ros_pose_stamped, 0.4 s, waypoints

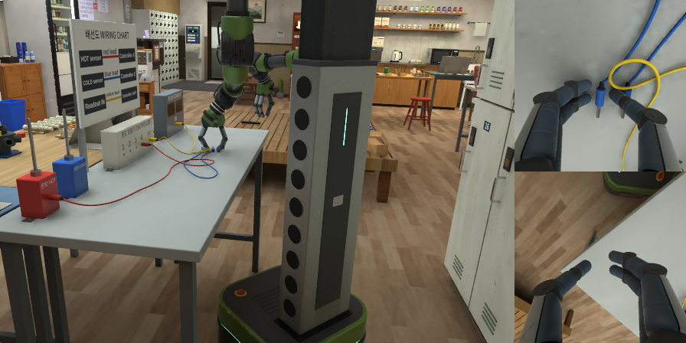R 491 -218 108, 0 0 -100, -20 98 0, 25, tips 0 -22 146, 12 20 147, -12 20 147. L 370 127 17, 2 -1 -100, 49 87 0, 24, tips 0 21 146, 12 -20 146, -12 -20 147. Base. Camera -994 957 437, 75 -58 -31, -60 -80 3
right_pose: {position: {x: 0.4908, y: -0.2179, z: 0.1077}, orientation: {x: 0.100, y: -0.995, z: 0.002, w: 0.001}}
right_gripper: {position: 0.0250}
right_thumb: {thumb_x: 0.0000, thumb_y: -0.0217, thumb_z: 0.1456}
right_index: {index_x: 0.0115, index_y: 0.0204, index_z: 0.1468}
right_middle: {middle_x: -0.0115, middle_y: 0.0204, middle_z: 0.1467}
left_pose: {position: {x: 0.3701, y: 0.1273, z: 0.0169}, orientation: {x: 0.252, y: 0.968, z: -0.002, w: 0.010}}
left_gripper: {position: 0.0241}
left_thumb: {thumb_x: 0.0000, thumb_y: 0.0211, thumb_z: 0.1455}
left_index: {index_x: 0.0115, index_y: -0.0201, index_z: 0.1464}
left_middle: {middle_x: -0.0115, middle_y: -0.0200, middle_z: 0.1468}
base: {forward: 0.0000, left: 0.0000, turn_left: 0.000}

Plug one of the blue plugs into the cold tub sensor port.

right_pose: {position: {x: 0.4910, y: -0.2179, z: 0.1077}, orientation: {x: 0.100, y: -0.995, z: 0.002, w: 0.001}}
right_gripper: {position: 0.0246}
right_thumb: {thumb_x: 0.0000, thumb_y: -0.0218, thumb_z: 0.1457}
right_index: {index_x: 0.0115, index_y: 0.0201, index_z: 0.1467}
right_middle: {middle_x: -0.0115, middle_y: 0.0208, middle_z: 0.1468}
left_pose: {position: {x: 0.3706, y: 0.1282, z: 0.0154}, orientation: {x: 0.253, y: 0.967, z: -0.003, w: 0.009}}
left_gripper: {position: 0.0106}
left_thumb: {thumb_x: 0.0000, thumb_y: 0.0139, thumb_z: 0.1456}
left_index: {index_x: 0.0115, index_y: -0.0124, index_z: 0.1465}
left_middle: {middle_x: -0.0115, middle_y: -0.0107, middle_z: 0.1469}
base: {forward: 0.0000, left: -0.0001, turn_left: 0.000}
